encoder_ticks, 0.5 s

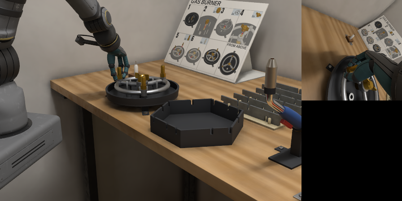R joints 97 22 76 127 -43 16 20, 442 -149 922, -2 0 -100, 98 -18 -2, 19, tips 13 24 104, 18 56 105, 4 56 105. Torso joints 523. Base. Camera -659 -649 1255, 89 32 -33, 33 -94 -2
3149,2299,2908,3488,1557,2229,2273,19,13,24,104,18,56,105,4,56,105,523,0,0,2048

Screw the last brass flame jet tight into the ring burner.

3194,2666,3004,3346,1622,2485,1662,16,13,28,104,18,55,105,4,58,105,524,0,0,2048
